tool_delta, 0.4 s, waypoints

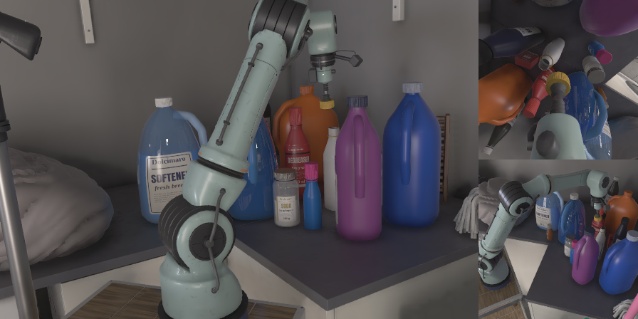R 231 164 1316, 8 99 12, -33 14 -93, 0. Camera 496, -2 23 97, 100 7 0

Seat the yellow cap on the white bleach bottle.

R511458528484496500500
